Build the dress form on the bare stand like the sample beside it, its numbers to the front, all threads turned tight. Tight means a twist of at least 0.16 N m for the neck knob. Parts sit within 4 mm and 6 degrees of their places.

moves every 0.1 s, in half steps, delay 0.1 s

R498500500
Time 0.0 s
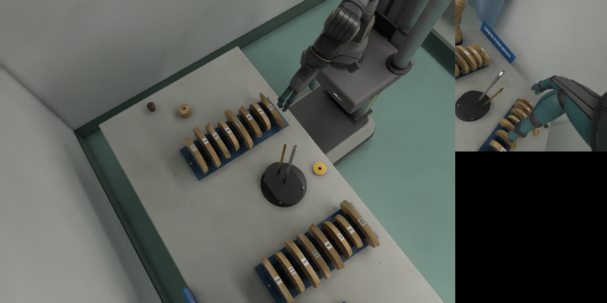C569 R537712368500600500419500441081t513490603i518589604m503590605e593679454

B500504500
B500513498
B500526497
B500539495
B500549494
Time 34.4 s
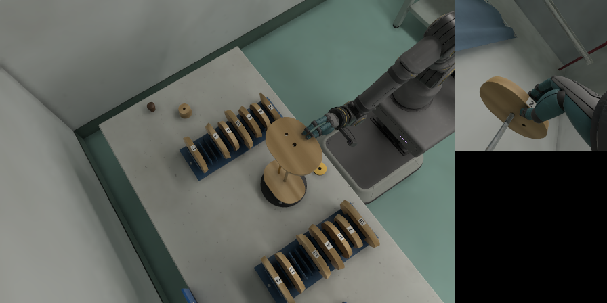C569 R543725345415507448495400496013t513526605i518551605m503552605e627687395

R505504505500500500500
R503506505497500504500
R502512502495500509500
R500518500490500515500
R500516500
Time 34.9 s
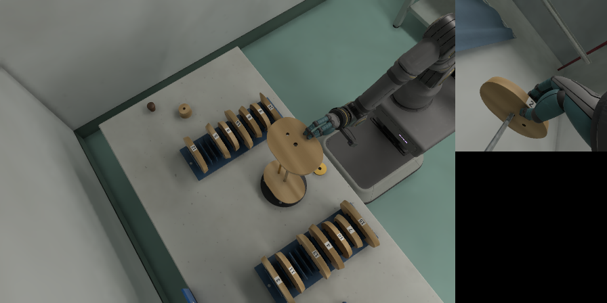C569 R544726346415504448497400497013t513526605i518551605m503552605e626688394

hold
hold
hold
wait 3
R498516502
R498534502500498502500
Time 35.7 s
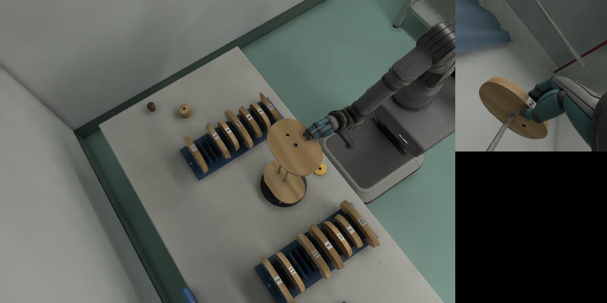C569 R544728346415500448500400500013t513526605i518551605m503552605e622690391

R498554502
R498560502497498504500e463538460
R498552502
R498538500
R500522500
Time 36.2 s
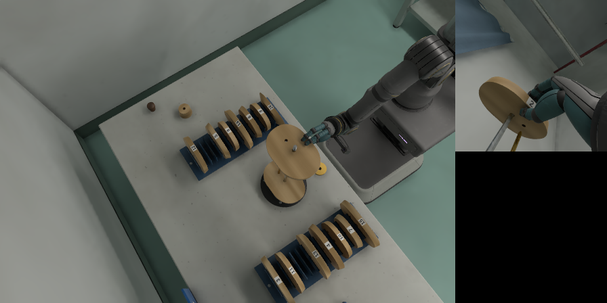C569 R544739346415498447502400501013t513526605i518551605m503552605e615697384

R500518500
R500514500
R498518502
hold
hold
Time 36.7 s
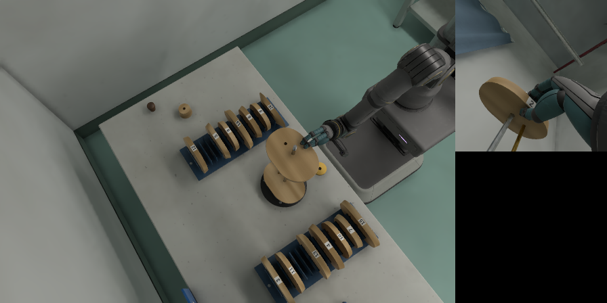C569 R544743345415498447502400501013t513526605i518551605m503552605e613700382

hold
R500500500t501513496i499491497m500495497
Rt500504499i500497499m500498499
R500502500t500499500i500501500m500501500
Rt500499500i500502500m500501500
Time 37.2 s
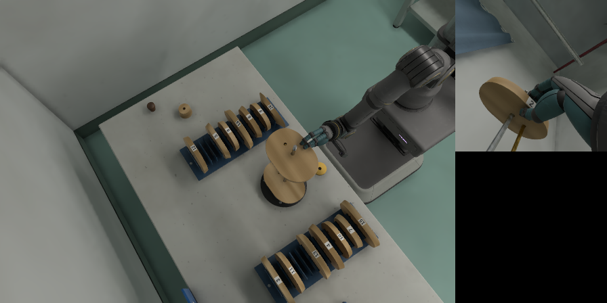C569 R544744346415498447502400501014t513526605i518552605m503552605e612701381

Rt500499500i500502500m500502500
Rt500498500i500502500m500503500
Rt500496500i500505500m500505500
Rt500496500
Rt500497499
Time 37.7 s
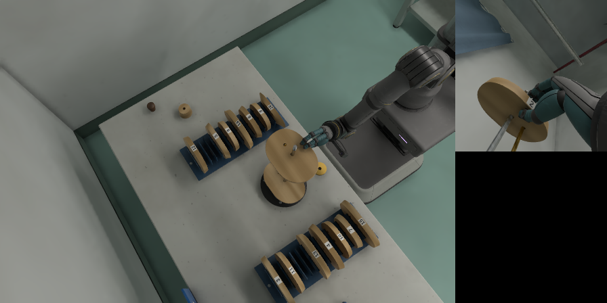C569 R544744346415497447502400501021t513522605i519555606m503556605e612701381

Rt500498499i499501500
hold
R498502502
R500510502500500498500t500501500
R500532502503500494500t500502500
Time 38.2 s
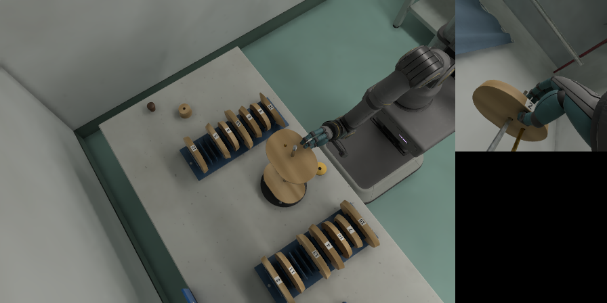C569 R544745346415497447502400501028t513518604i518558605m503558605e612701381

R500556500508500489500t500503500
R498578500510500483500
R498590500513500480500
R498596500513500478500
R498598498513500478500
